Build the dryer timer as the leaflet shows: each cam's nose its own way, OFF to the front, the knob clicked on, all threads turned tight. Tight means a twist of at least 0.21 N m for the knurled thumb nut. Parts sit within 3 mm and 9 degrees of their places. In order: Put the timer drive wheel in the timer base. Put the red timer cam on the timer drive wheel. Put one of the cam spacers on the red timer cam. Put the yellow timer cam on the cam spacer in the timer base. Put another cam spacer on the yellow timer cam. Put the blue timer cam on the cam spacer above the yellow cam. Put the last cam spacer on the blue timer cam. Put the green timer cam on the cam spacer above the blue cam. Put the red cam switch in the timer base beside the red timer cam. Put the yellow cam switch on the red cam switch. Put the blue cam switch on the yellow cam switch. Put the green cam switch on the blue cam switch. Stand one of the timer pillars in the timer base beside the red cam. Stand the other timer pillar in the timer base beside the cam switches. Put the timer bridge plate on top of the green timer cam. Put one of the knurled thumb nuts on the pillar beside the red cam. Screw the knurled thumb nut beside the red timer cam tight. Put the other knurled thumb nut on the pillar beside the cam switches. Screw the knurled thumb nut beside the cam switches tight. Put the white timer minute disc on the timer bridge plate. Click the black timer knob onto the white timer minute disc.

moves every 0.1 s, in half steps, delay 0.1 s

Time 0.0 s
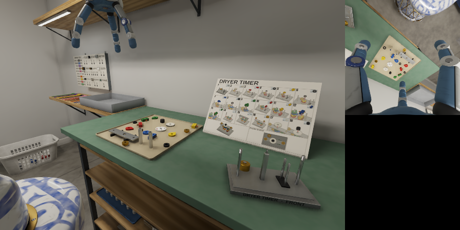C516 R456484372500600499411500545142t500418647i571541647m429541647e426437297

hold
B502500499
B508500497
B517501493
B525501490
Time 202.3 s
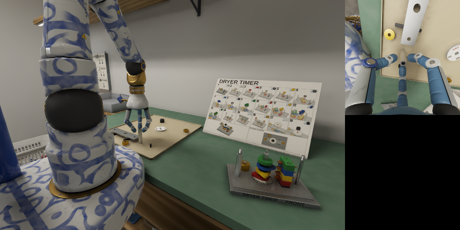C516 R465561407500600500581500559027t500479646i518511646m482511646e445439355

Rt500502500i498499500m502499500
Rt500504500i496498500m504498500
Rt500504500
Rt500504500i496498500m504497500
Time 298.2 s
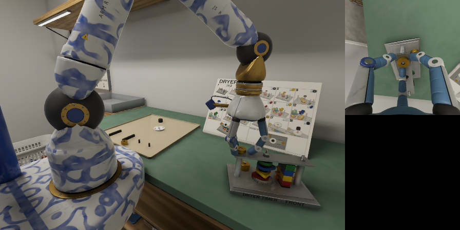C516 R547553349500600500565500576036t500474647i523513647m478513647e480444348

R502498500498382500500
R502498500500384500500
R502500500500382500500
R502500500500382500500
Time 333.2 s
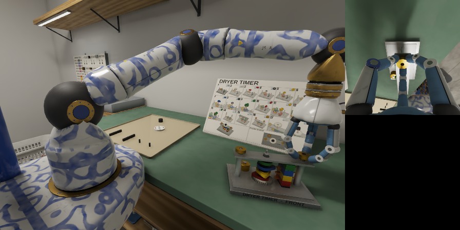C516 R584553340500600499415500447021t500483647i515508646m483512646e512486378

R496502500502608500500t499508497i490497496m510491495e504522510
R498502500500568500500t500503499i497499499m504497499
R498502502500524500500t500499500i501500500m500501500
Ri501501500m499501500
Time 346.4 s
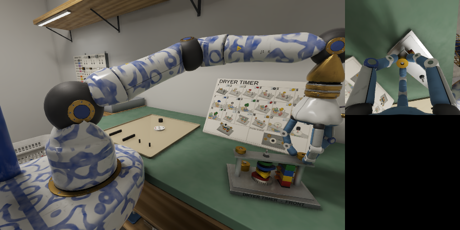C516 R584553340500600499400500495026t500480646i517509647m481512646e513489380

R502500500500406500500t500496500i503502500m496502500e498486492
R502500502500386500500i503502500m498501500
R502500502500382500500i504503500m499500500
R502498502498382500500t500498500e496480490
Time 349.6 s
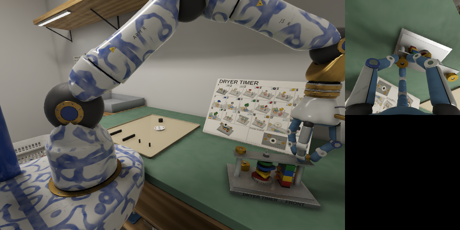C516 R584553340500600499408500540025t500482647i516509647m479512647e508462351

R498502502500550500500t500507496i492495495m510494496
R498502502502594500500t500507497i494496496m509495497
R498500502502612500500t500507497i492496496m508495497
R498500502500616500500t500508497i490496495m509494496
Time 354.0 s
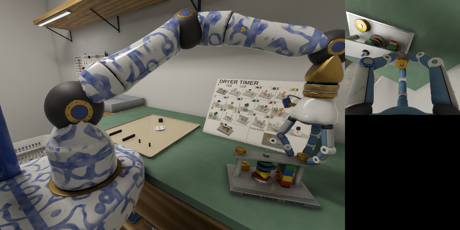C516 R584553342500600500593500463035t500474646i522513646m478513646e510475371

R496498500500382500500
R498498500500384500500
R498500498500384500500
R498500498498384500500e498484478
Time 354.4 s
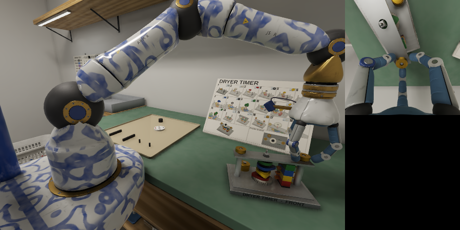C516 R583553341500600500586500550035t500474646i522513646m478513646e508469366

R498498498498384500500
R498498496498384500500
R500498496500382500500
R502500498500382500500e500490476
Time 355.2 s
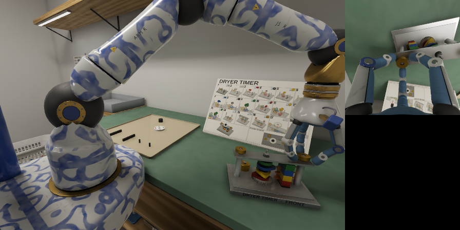C516 R583553340500600499438501578034t500475646i521512646m479513646e508463354

Rt500504500i496498500m504498500
R500500500t500504500i496498500m504498500
Ri496498500m499500500
Rt500504501i496497500m499500500
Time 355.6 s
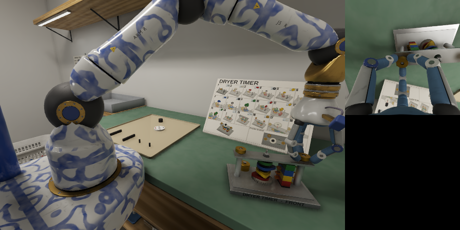C516 R584553340500600499434501576025t500480646i517510647m481512647e507463353

R498500500500508500500t500501500i499499499m502498499
R498502500500548500500t500505497i493496496m510494496
R498502502502592500500t500510495i488493493m516490493
R498500502502612500500t500513493i484491491m519488490e503514530
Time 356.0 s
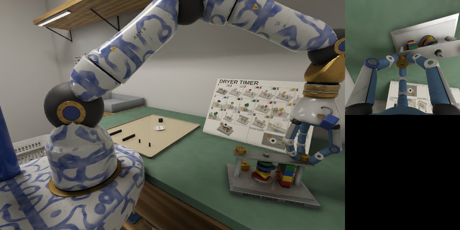C516 R583553340500600499456501590023t500481646i515509646m482511646e507463354

R498500502500614500500t500515493i483491491m519488490
R500500504500614500500t500514493
R500498502502616500500
R500498502502614500500e505518530
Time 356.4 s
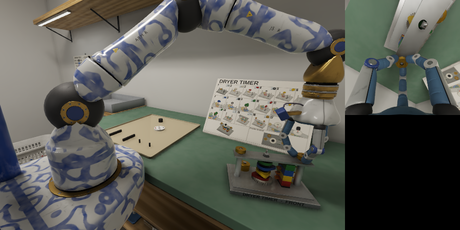C516 R583553341500600500550500586021t500482646i514509646m483511646e508467362

R500500504500614502500
R500500504500616502500m518487489
R502498502502616500500
R502500502500614500500e504522524
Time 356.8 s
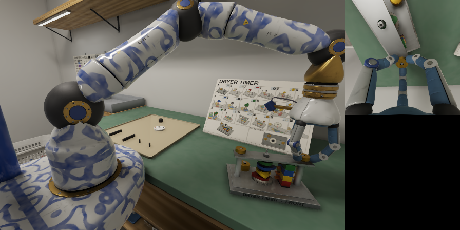C516 R584553341500600500599500516021t500482646i514509646m483511646e509471367

R502500502500614500500
R502498502500614500500
R502500502502614500500e504524522
R502500500502616498500m517486489
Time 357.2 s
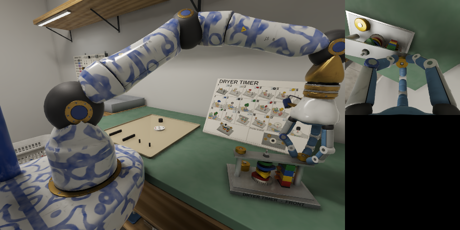C516 R584553341500600499583500444021t500482646i514508646m483511646e510475371

R502498500500606500500
R502498502500566500500
Ri483494491m515483490
R498500502500504500500m515481489
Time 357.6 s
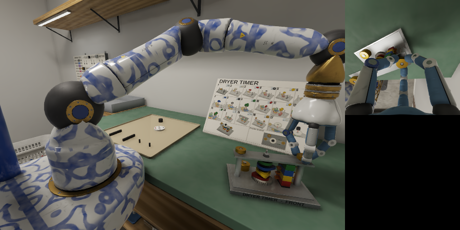C516 R585553341500600499534499406021t500482646i514505646m484514646e511479374

hold
Ri483497491m515480489
Rt500516492i479495489m519478486
R500498502500500500500t500523487i471491481m527474478
R500498502500510500500t500524486i470490479m528473476
R500500500502544500500m528473476e502514508
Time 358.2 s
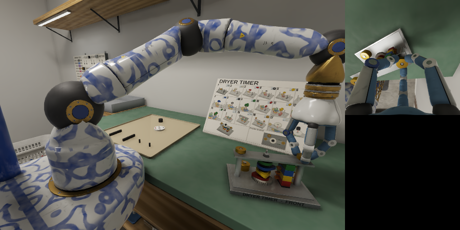C516 R585553341500600499533499406020t500483645i514506645m483513646e511479374

R500498498502578500500t500522487i470491480m530476476
R500498498500594500500
R498498498500590500500i469494480m528475476
R498498498500556498500
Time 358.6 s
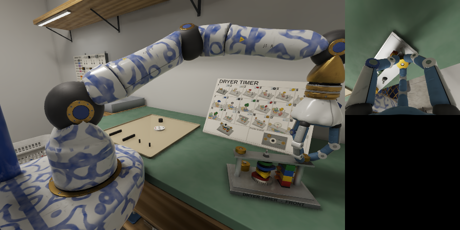C516 R585553341499600499476499403019t500485645i515502645m484514646e512483376

Ri468499481m525470476
R500498498500504500500
Ri467501481m523469477
Ri467502481
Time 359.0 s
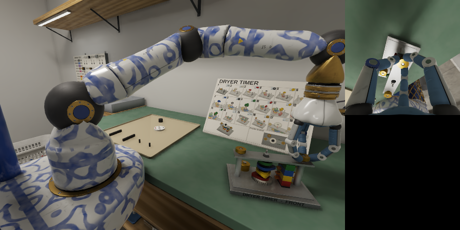C516 R585553341500600500460500408019t500484645i515501645m485515646e512483377

Rt500516491i474499486m522476482
Rt500506497i492499496m508492496
Rt500499500i501500500m500501500
Rt500499500i501501500m499500500
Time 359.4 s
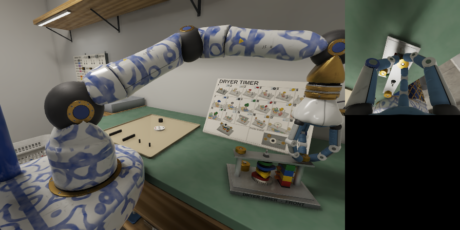C516 R585553341500600500460500408019t500484645i516501645m485515646e512483377

Rt500499500i501502500m498500500
Rt500499500i501502500m498500500
Rt500496500i504505500m495501500
Rt500494500i505508501m494499500
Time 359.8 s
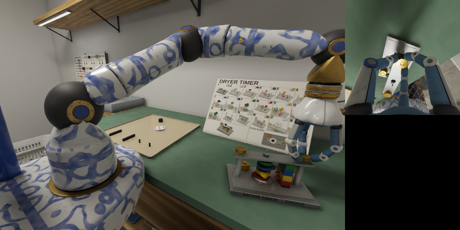C516 R585553341500600500460500408026t500480645i519503645m482516646e512483376

Rt500494500i504508501m496498500
Rt500497501i502506501m498497500
Rt500499501i501504501
hold
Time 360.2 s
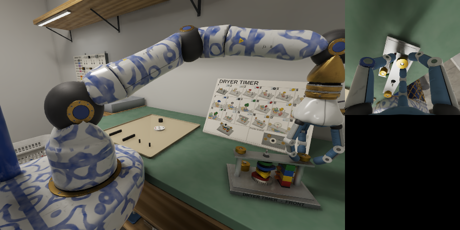C516 R585553341500600500460500408035t500475646i522511646m478514646e512483376

hold
Ri500501500
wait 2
R498486502
R496472504e494492502
R488458512500496500500e486484508
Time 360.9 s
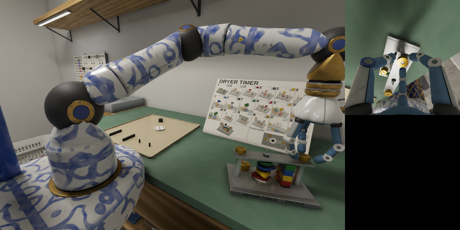C516 R584551341500600500460500408036t500475646i522513646m478513646e512482376

R476452524500492500500t500496500i503502500m497501500e472474516
R455470547500486500500t500491500i508504500m492504500e453470537
R437496565500480500500t500486500i512507500m488507500e435472553
R425510579500474502500t500487500i511507500m488507500e423474559
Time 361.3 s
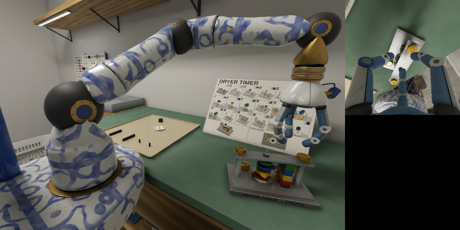C516 R575544351501600500470500405051t500466647i529516647m471517646e501476385

R421516583500474502500e417476555
R419518585500474502500i504502500m496502500e413478552
R419518585500472502500e413482544
R421518583500472502500e413484536
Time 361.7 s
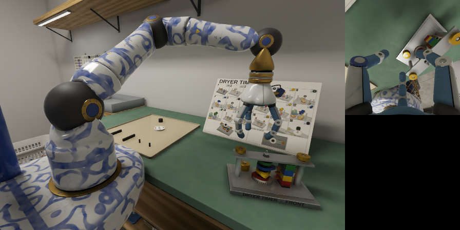C516 R558548369501600500490500401068t500458647i536521647m464521646e482471396

R419518583500474502500e414486529
R419516585500474502500e414488523
R419518585500474502500e416492519
R421518583500474502500e418496513
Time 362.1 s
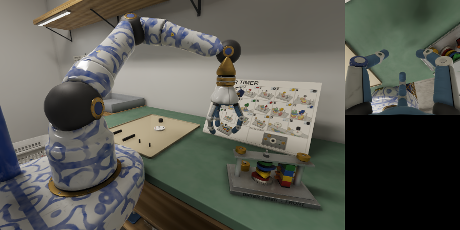C516 R540552388500600499510499401068t500458647i536521647m464521646e462468402

R421518583500474502500e422496509
R419518583500472502500e424498505
R419516583500472502500e428500501
R419516585500474500500e430504499
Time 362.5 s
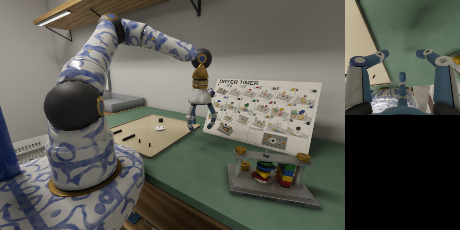C516 R524556404500600499529499404068t500458647i536521647m464521646e449468403

R419518585502474500500e436508499
R419518583502474502500e442510499
R421518583500474502500e448512497
R419518585500472502500e452512497
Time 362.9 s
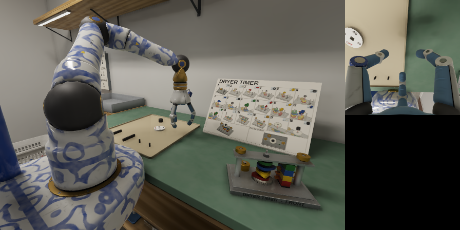C516 R504560425500600499549499413068t500458647i536521647m464521646e431470403

R421516583502472502500e458514499
R423516581502474500500e462518501
R429516575502476500500e468520503
R443518559502482502500
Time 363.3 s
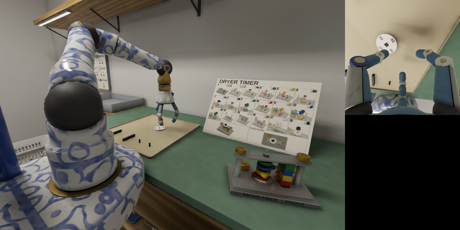C516 R487564443501600499566499425068t500458647i536521647m464521646e422475403

R461520541502488502500
R480518520
R494516506500498500500
R500510500500498500500
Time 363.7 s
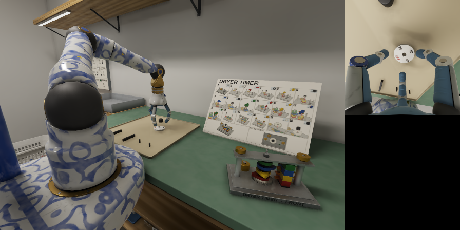C516 R482568449500600499570499429068t500458647i536521647m464521646e420477404

R502506500
hold
R500500500
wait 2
R502506500500502500500
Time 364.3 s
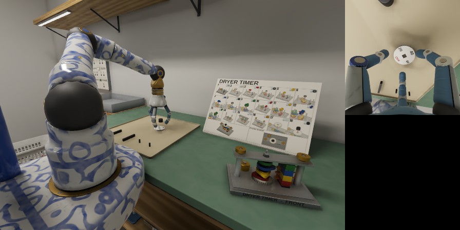C516 R482569449500600499571499429068t500458647i536521647m464521646e420478404

R504514502500504500500
R504522502
R504528502502502500500
R502526500
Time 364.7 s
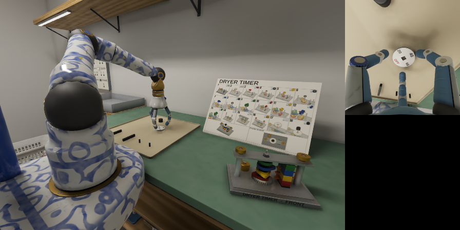C516 R482572449500600499569499428068t500458647i536521647m464521646e421479405

R500518500
R500508500
hold
Rt500505500i496498500m504498500
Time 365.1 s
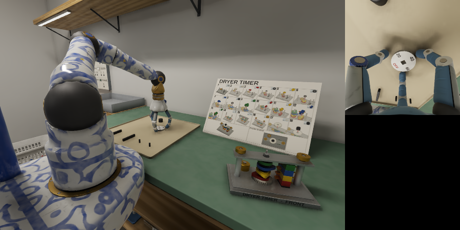C516 R483575449500600500569500427068t500458647i536521646m464521646e421481406

hold
R500506500500500502500t500505500m504498501
Rt500505500i496498500
Rt500505500
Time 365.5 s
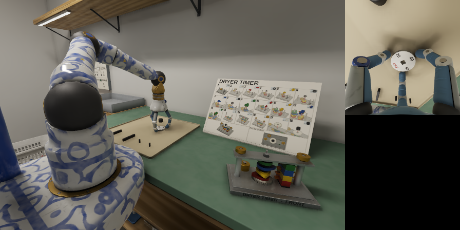C516 R483575449500600500569500427064t500463647i536520646m464520646e421481406

Rt500505500i495499500m505498500
Rt500505500i495499500
Rt500505500
Rt500505500i495499500
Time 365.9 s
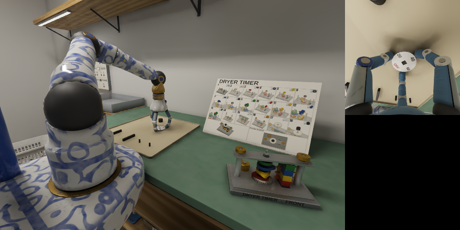C516 R483575449500600499569500427058t500469647i534519646m464519646e421481407

Rt500505500i495499500
Rt500505500
Rt500500499i495498500m501501500
Rt500503498i496498499m505499499
Rt500505498i492496498m509496498
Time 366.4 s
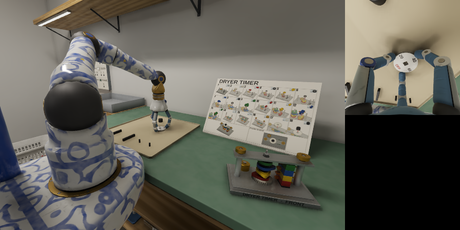C516 R483575449500600500569500427054t500474646i533518646m464519646e421481406

hold
Rm508497499
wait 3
R500492498i493497499
R502478494t500503499i494498499
R514462480500494500500m506497499e502480488
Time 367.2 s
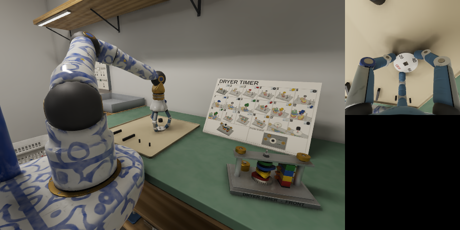C516 R483575449500600500569500427052t500475646i533518646m465519646e421480406

R529454461500488500500i495498499e508470484
R547460439500480500500t500502499m505498499e522460482
R561472421500476500500e534456481
R567476413500474500500i496499499e542458481
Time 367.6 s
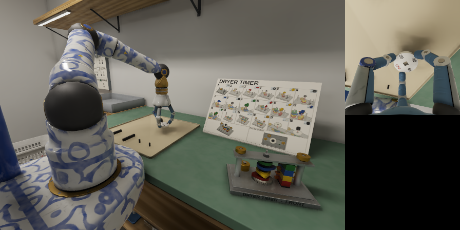C516 R489566441500600500575500434052t500475646i533518646m465519646e424473403

R567476413500472500500t500502500e544460481
R566476411498472498500
R568474409498472498500
R568474411498472500500
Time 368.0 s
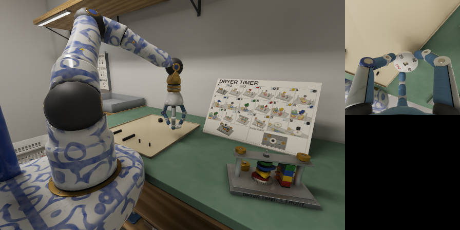C516 R503561422500600501587501451053t500474646i533518646m465519646e433464398

R568476411498472500500e558470477
R568476411500472498500e556476475
R568474411500474498500
R568474411498474500500
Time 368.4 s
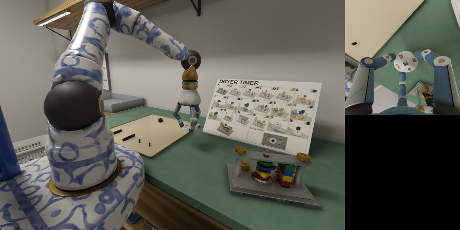C516 R520555399499600501596501473053t500474647i533518646m465519646e450455390

R568476411498472500500
R566476411500472498500e562486471
R566474409500472498500e560490473
R568474411498472498500
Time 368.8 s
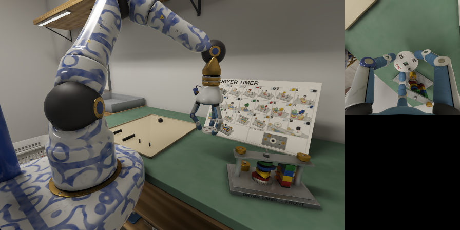C516 R533550382499600501600501491053t500474647i533518646m465519646e461452385

R568476411498472498500
R566476409500472500500
R566476411500474500500
R561480421498476498500e558512473
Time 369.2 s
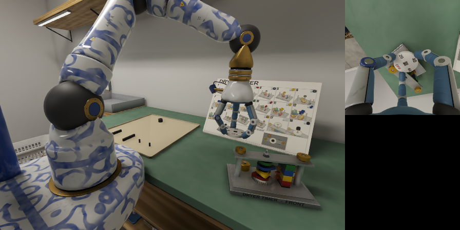C516 R548545362498600501599501513053t500474647i533518646m465519646e475451377

R551488431498478498500e552516479
R537508451500484498500
R523526470500492498500
R510526486500496498500
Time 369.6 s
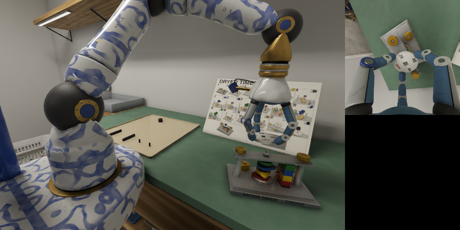C516 R559543347498600501596501529053t500474647i533518646m465519646e487454372

R502518498
R500510500
hold
Rm504497499
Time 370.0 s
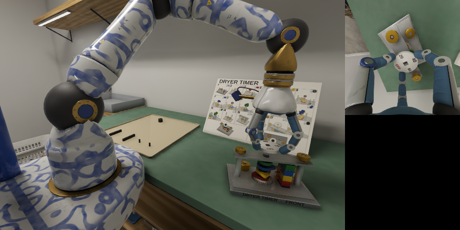C516 R561547345499600501595501531053t500474647i533518646m465519646e490456371

hold
hold
R500500500
hold
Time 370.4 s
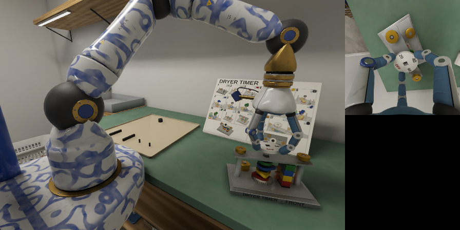C516 R561548345499600501595501531053t500474647i533518646m465518646e490456371

hold
R500506500498500502500
R500510500
R500512502498500500500
R500512502498500500500
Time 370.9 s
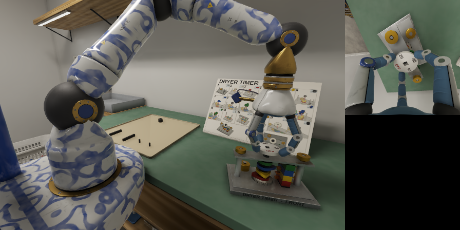C516 R561549345498600500595502531053t500474647i533518646m465518646e491457372

R500512500
R500510498i496498500m505499500
R500510500
R500510500
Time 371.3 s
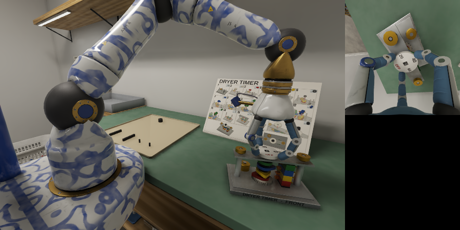C516 R561552345498600499595502531053t500474647i533518646m465519646e491457373

R500506500
hold
hold
R500502500
R500504500i497499499m504498499
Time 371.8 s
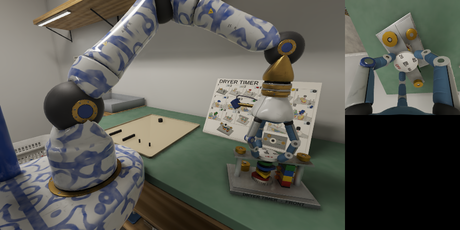C516 R561553345498600499595502531053t500474647i533518647m465519647e492458373

Rt500501500i499500500m501499500
Rt500499500i501500500m499500500
Rt500498500i501501500m499501500
Rt500498500i502501500m498501500
Rt500497500i502502500m497502500
Rt500493500i505503500m494504500
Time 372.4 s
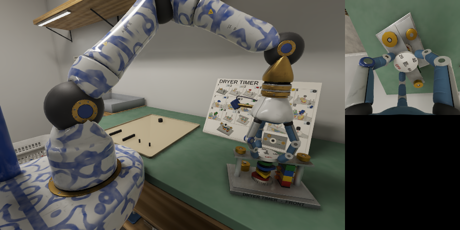C516 R561553345498600499595502531056t500472647i535519647m464520647e492458373

Rt500487500i505503500m492505500
Ri502502500m492505500
Ri499500500m498502500
Ri497499500m503499500
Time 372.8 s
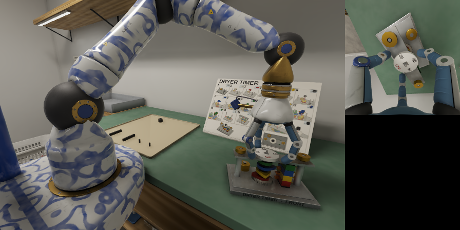C516 R561553345498600499595502531072t500461647i539522647m457524647e492458373

Rm505498500
Rm506497500
Rm505497500
hold
